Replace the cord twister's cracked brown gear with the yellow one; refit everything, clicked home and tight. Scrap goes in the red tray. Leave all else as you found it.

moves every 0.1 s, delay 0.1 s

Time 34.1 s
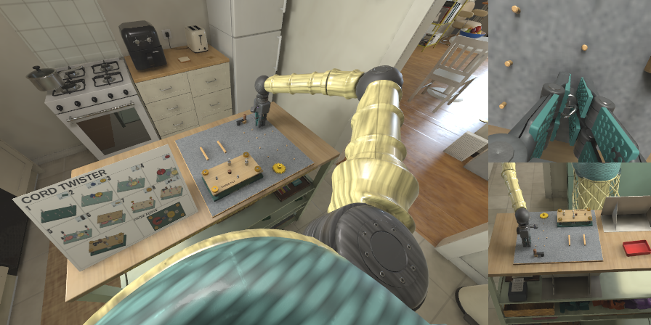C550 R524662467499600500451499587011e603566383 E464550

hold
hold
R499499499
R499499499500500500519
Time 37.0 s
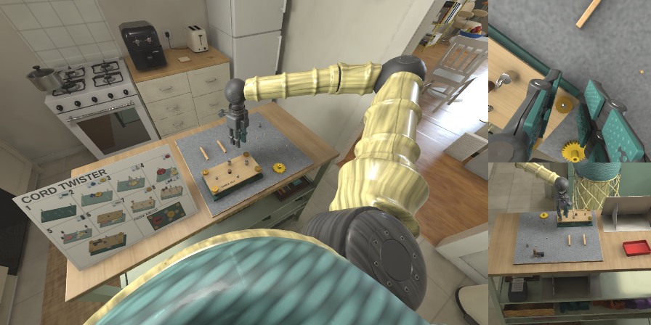C550 R491636400499600500567500575030e609557379 E464550

R481500461499520500500e485493508
R486501471500515500500e486496507
R493501485499508500500e492500504
Re497501501
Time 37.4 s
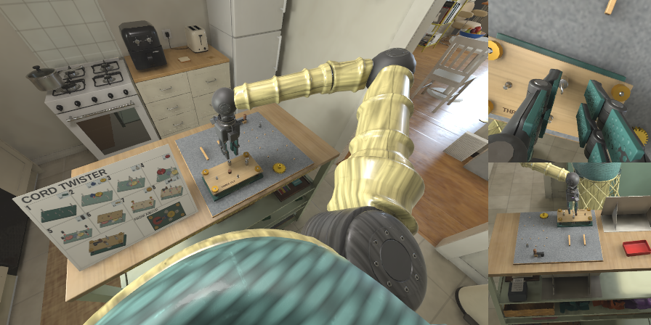C550 R483635383500600501586500551030e602555383 E464550

hold
hold
R499509499
R499519499
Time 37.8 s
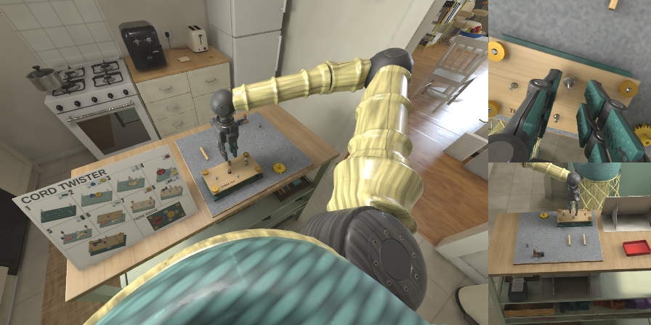C550 R483635382499600499587501549030e601555383 E464550

R500525500
R500527500
R500521500
R500514499
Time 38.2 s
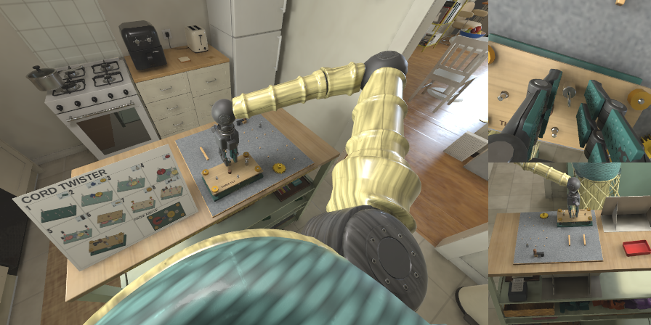C550 R483646382499600499587501550030e599557384 E464550

R499507499
hold
hold
R500499499501501500470
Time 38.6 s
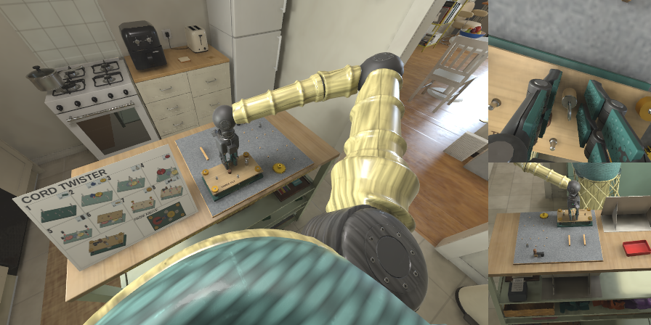C550 R483650382499600499587501550030e599558385 E464550

hold
R500500499500500500500
R499500500
hold
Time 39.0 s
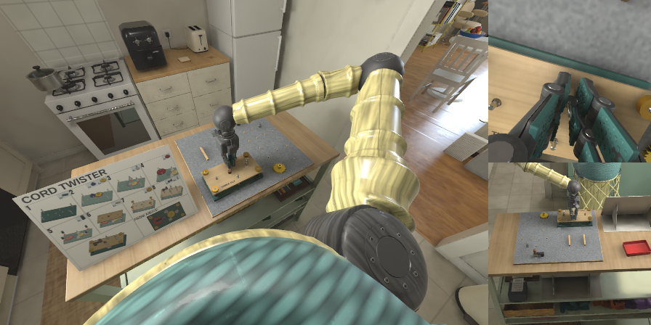C550 R483650382499600500587501549011e599558385 E464550

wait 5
R500500500
hold
hold
R500490500
R500479501500499500500e505497497
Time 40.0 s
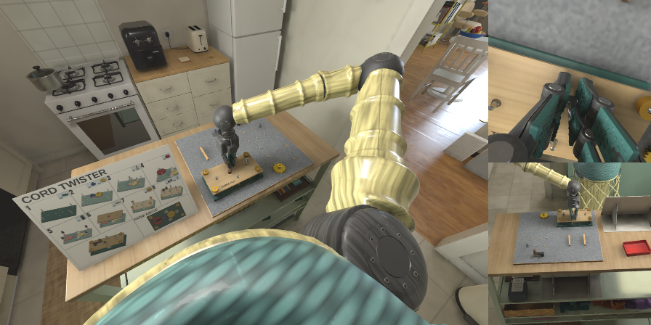C550 R483649382499600500587501549010e599558385 E464550

R504474511500493500500
R509478523500486500500
R513487536500479500500
R516496546500474500500
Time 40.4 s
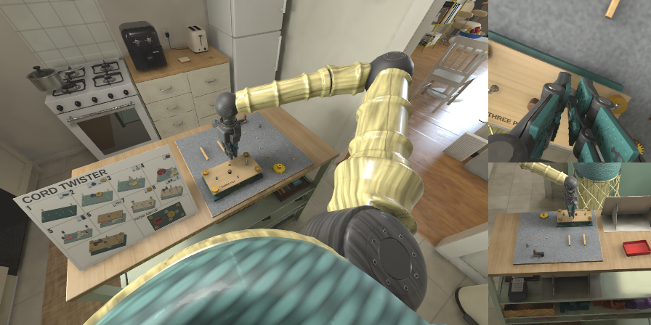C549 R485640390499600500579501562010e603557382 E464550

R518503550500472500500e510508495
R518505550501471500500e509509496
R518507549501471500500
R518507549501471500500
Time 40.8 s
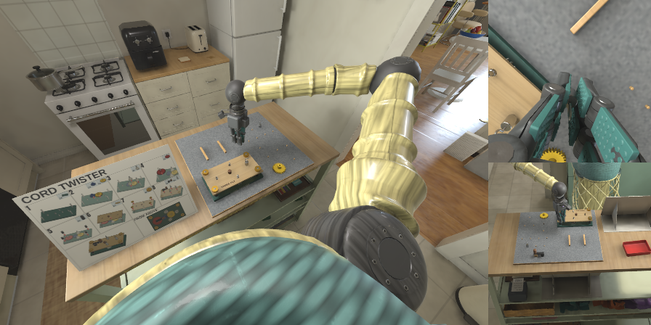C550 R494641411499600499546501589010e608559380 E464550

R518507550501471500500
R518507550501471500500
R518507550502470500500e496505503
R518508549502471500500e494505504
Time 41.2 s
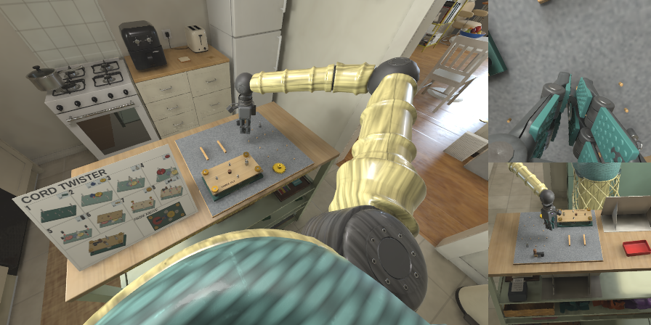C550 R502644434499600499503501600010e607559380 E464550

R518508549501471500500e492504505
R517506547501472500500e490504506
R514506539501477500500
R510504528501483500500
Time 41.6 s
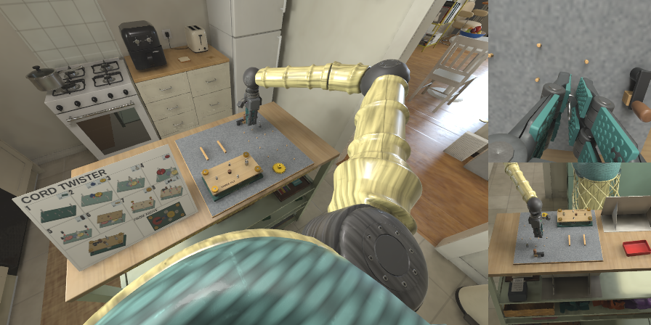C550 R510647455499600499461500592010e604561382 E464550

R504502514501491500500
R500500504
hold
R499499499501500500500
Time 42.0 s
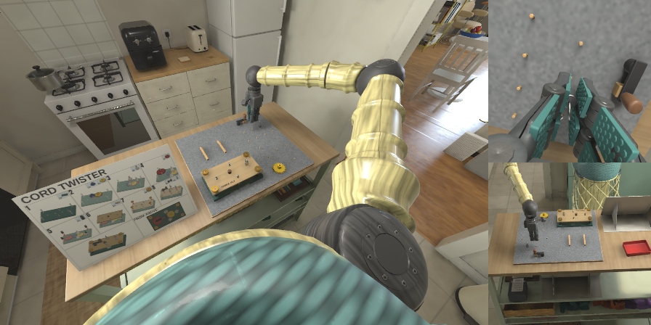C550 R512648461499600500451500587010e601562384 E464550

hold
R499501499
R499509499
R498518499
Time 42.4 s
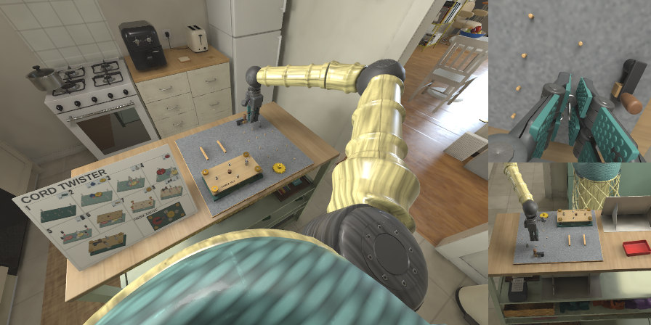C550 R512649461499600500451499587010e601562383 E464550

R499523499
R499524499
R500519499
R500512499e499506501
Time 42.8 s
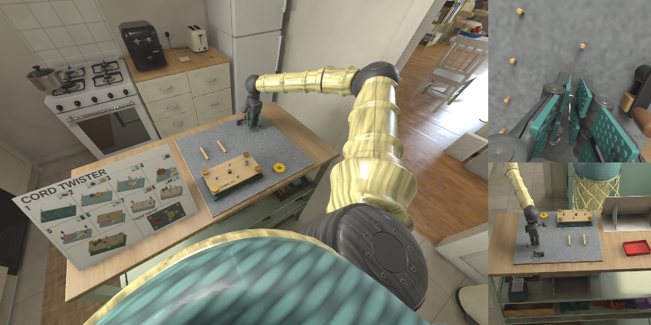C550 R512659460499600500451500587010e599564385 E464550

R500508499e499505501
R500508499e499505501
R499505499
hold
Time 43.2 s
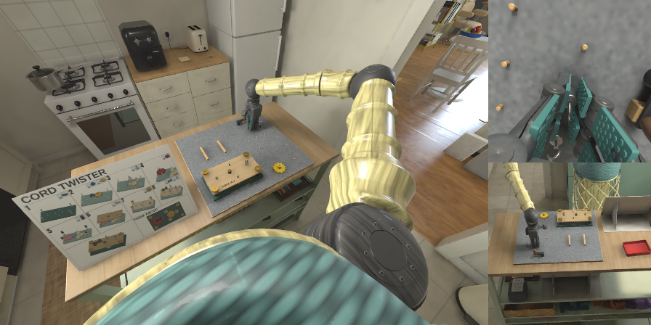C550 R512663460499600500451499587010e599566385 E464550

hold
R500500499500500499520
hold
R500499500500500500500
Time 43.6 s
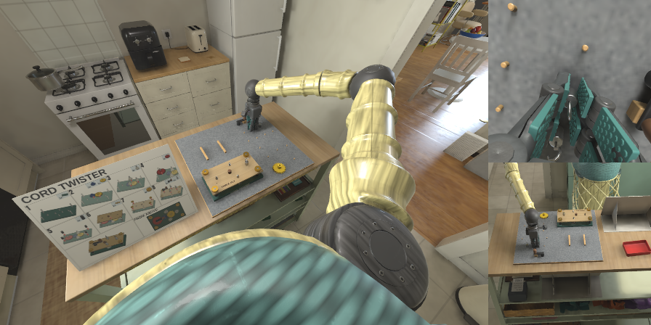C550 R512663460500600500451500587020e599566385 E464550

hold
R499499499
hold
hold
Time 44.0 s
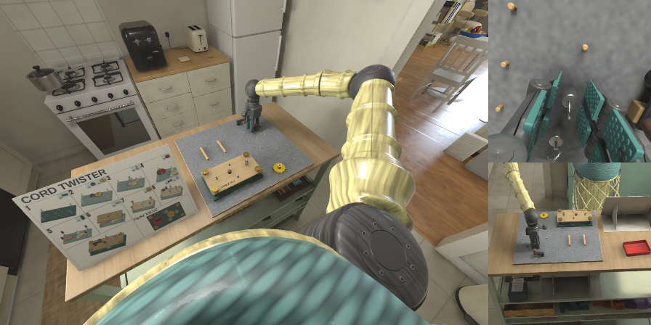C550 R512663460499600500451499587030e598566385 E464550

hold
R500489500
R500479500
R499472499
R499471496500501500500
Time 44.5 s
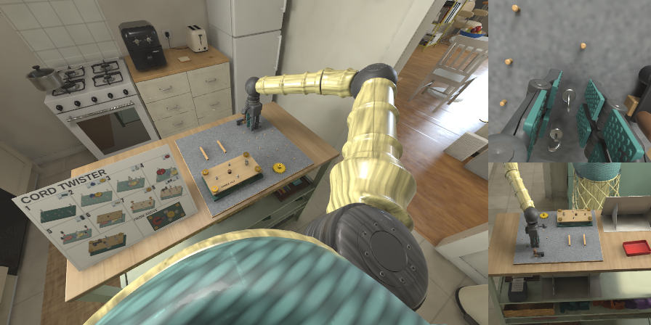C550 R512659461499600501451499587030e599565385 E464550

R498472488500506500500
R498475477500513500500e515497492
R495480465500520500500
R494486455499526500500
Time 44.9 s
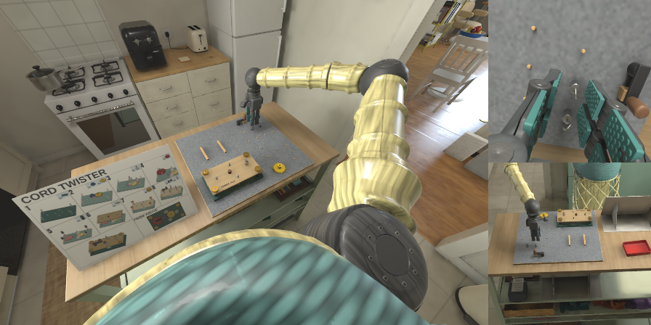C550 R511647455499600501460499591030e604562382 E464550

R493489450499528500500
R494491449499529499500
R494491449499530499500
R493491449499530500500e516505490
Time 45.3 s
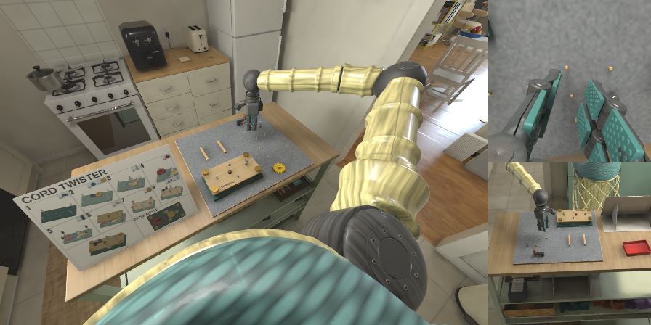C550 R509642435499600501500499600030e613561377 E464550

R493490448499530500500
R494491448499529500500
R494491448499529500500
R493491449499529500500
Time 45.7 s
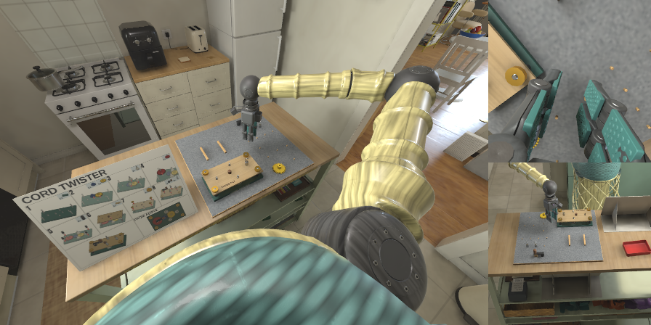C550 R506638412499600501544499590030e619562372 E464550

R493494449499530500500
R494497451499529500500
R495499460499523500500
R496501470499517500500
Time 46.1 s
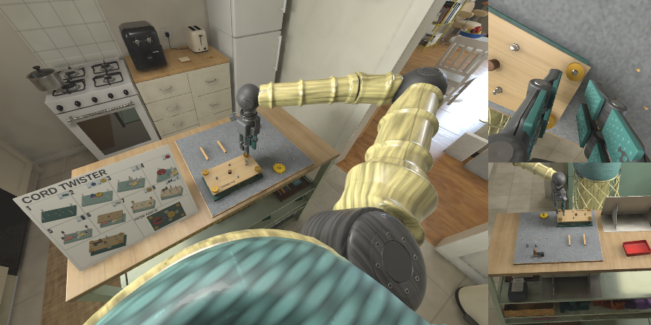C550 R503636390499600501578500562030e622562370 E464550

R497501483499509500500
hold
hold
R500500500499500500500
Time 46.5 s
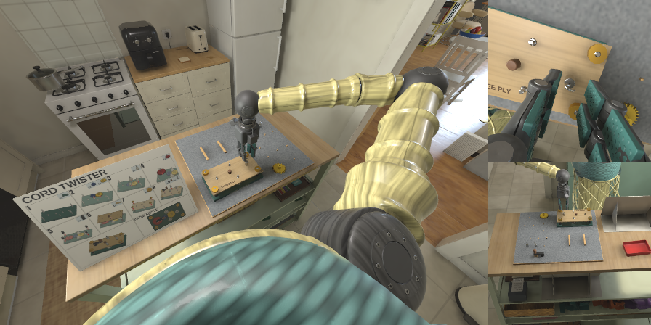C550 R502636382499600501587500549030e621562370 E464550

R500502500
R500509499
R499518499e499507502
R499524500
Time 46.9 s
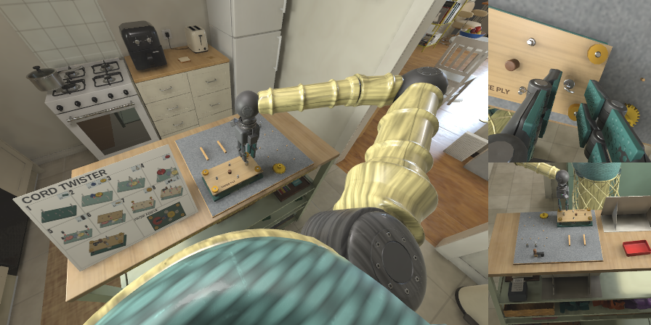C550 R502638382499600500587501549030e621562371 E464550

R500526500
R500521499
R500514499
R500506499
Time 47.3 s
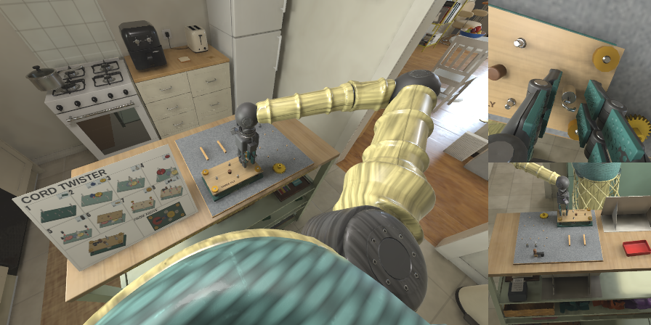C550 R502648382499600500587501549030e620564372 E464550

hold
R499500500
R499500500500500500470
hold
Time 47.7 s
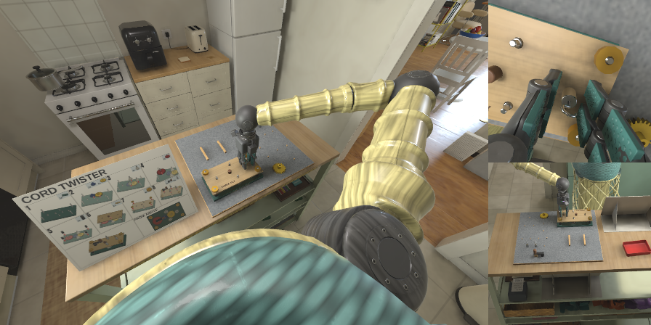C550 R502650382499600500587501549030e620565372 E464550

hold
hold
hold
hold
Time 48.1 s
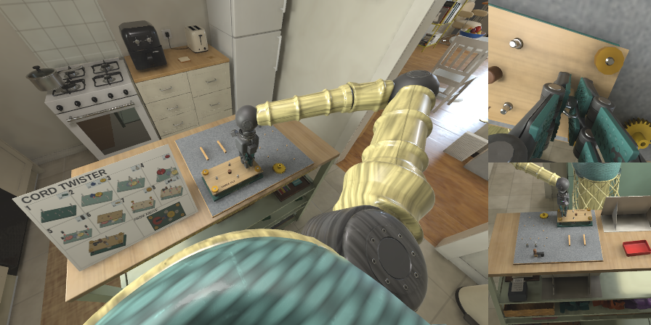C550 R502650382499600500587501549010e620565372 E464550

R500489499
R500478501500499500500
R499473512500492500500
R498478524500484500500
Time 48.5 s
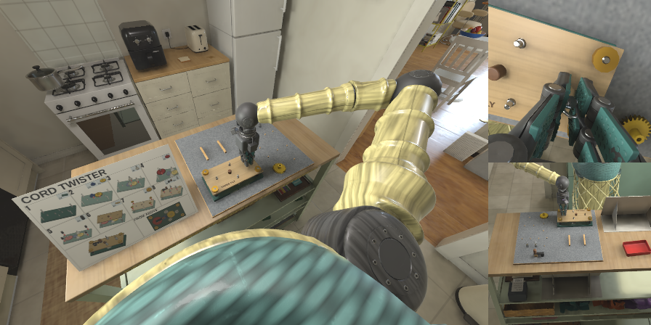C550 R502645383499600500587501550010e621564371 E464550

R497488539500476500500
R498497549500469499500
R498503553500466500500e487498509
R497505553501466500500e486500510
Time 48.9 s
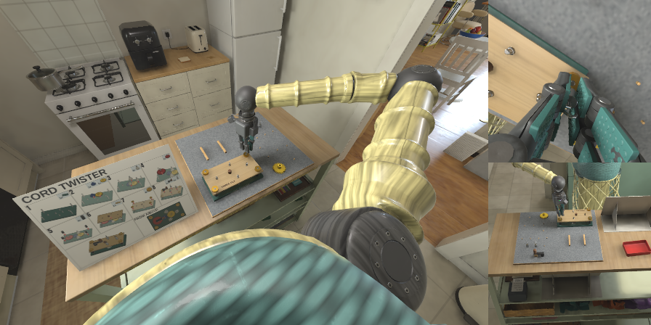C550 R502640399499600499564501577010e618561373 E464550

R497507552501467500500
R497508552502466500500
R498510552502466501500
R498510553501466501500e480501512
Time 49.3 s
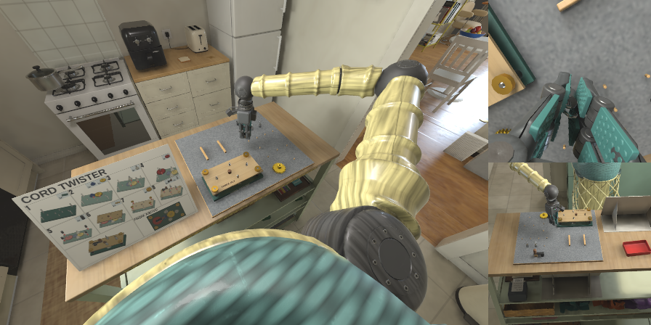C550 R501642422500600499518501598010e611560378 E464550

R498509552501467500500e478503513
R498509550501468500500
R498507541501473500500
R498505529502480500500
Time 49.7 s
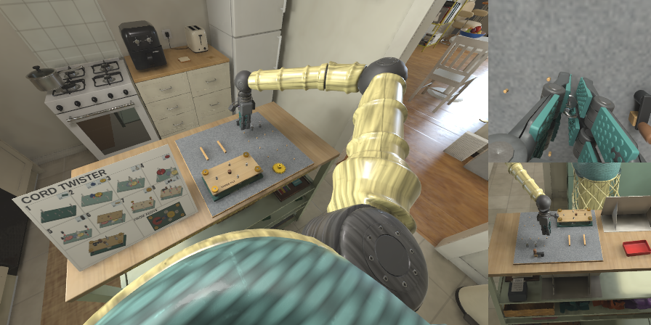C550 R501647445499600499468501595010e601561384 E464550

R499502515502489500500
hold
hold
hold
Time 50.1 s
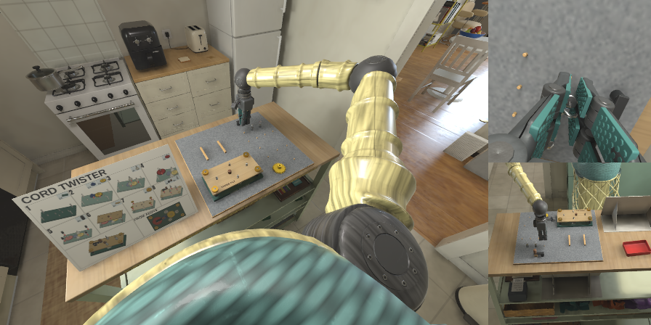C550 R500648454500600500450500587010e596560386 E464550

R499500499
hold
R499505499
R499514499
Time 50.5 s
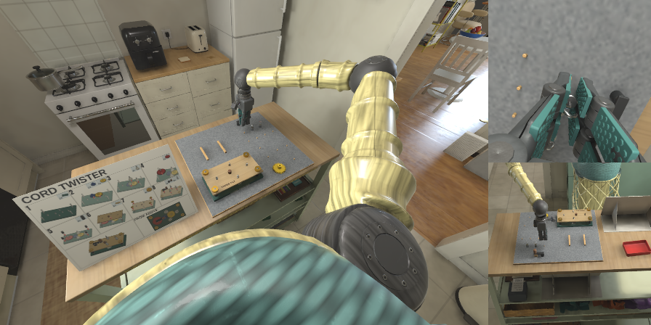C550 R500648453500600500451499587010e596560386 E464550

R499522500
R499526500e497510502
R500524499
R500516499
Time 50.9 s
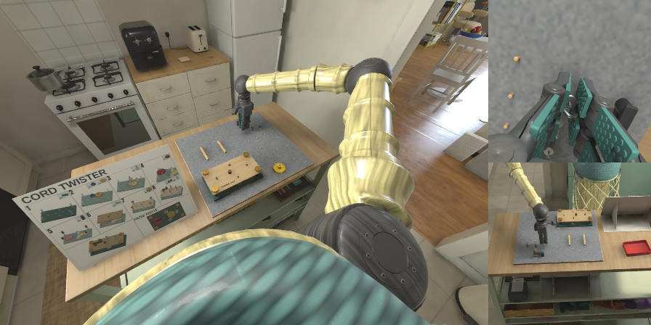C550 R500657454500600500451500587010e594563387 E464550

R499509499
R499509499
R499507499
hold
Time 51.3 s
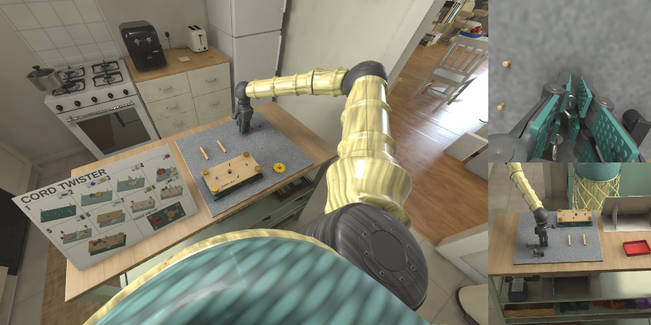C550 R500663454500600500451500587010e593565388 E464550

hold
R500500500500500500520
hold
hold
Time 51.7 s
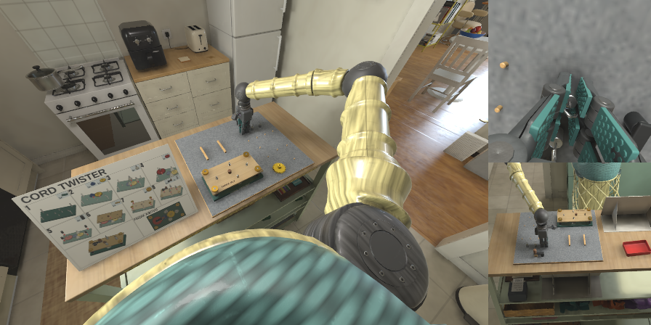C550 R500663454499600500451499587010e593565388 E464550

hold
hold
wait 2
R500489499
R500477499
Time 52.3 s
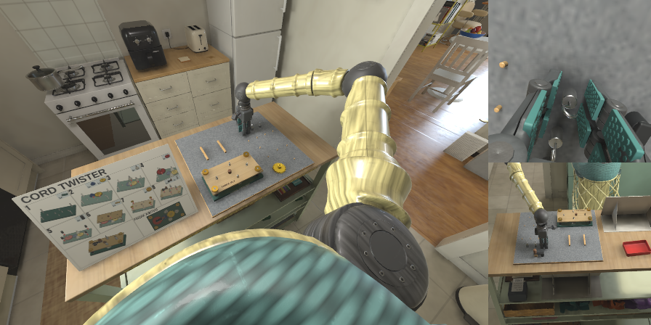C550 R500664454500600500451499587030e593565388 E464550

R500470499e506493497
R499469496500503500512e508495496
R502473485500515500500
R505479472499528500500
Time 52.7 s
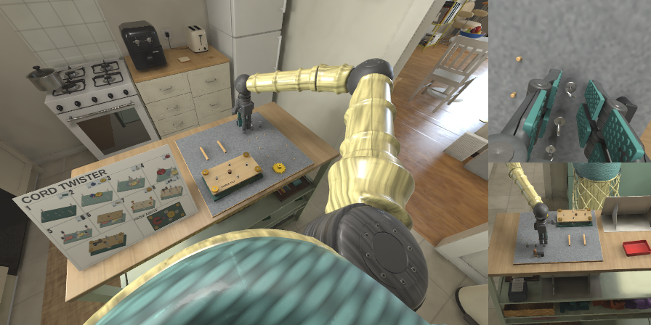C550 R500652453499600501452499588033e596562386 E464550

R507486463499537500500
R507493459500541500500e524500487
R507497458499542500500e523503487
R507498459499543500500e522503487
